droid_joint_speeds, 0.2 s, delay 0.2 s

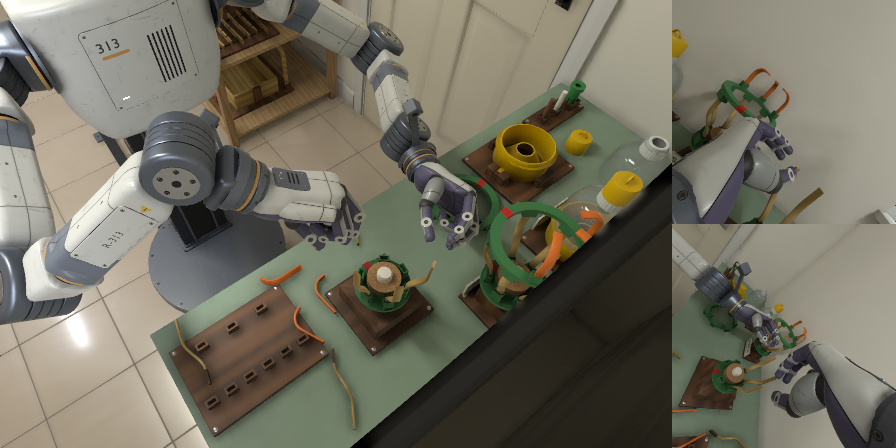R joints 72 15 -45 95 63 -80 -9, 587 46 296, 31 11 -94, 34 92 22, 17, tips 15 30 125, 24 62 125, 7 63 125, -10 41 66, -21 39 60. L joints 24 49 -30 108 -6 -18 141, 648 208 216, 57 -82 -3, -82 -56 -12, 17, tips 15 -31 124, 24 -63 126, 6 -62 125, -10 -40 66, -22 -39 59. Torso joints 636. Base. Camera 836 -132 812, -43 32 -85, 60 80 0

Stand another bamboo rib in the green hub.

[0.05, -0.19, -0.07, -0.01, 0.14, -0.13, 0.06, 0.83, 0.000, 0.000, 0.000, 0.000, 0.000, 0.000, 0.000, 0.000, 0.000, 0.000, 0.000, 0.000, 0.000, 0.000, 0.000, -0.18, 0.22, 0.20, 0.16, -0.30, -0.07, -0.23, 0.83, 0.000, 0.000, 0.000, 0.000, 0.000, 0.000, 0.000, 0.000, 0.000, 0.000, 0.000, 0.000, 0.000, 0.000, 0.000, 0.000, 0.000, 0.000, 0.00]
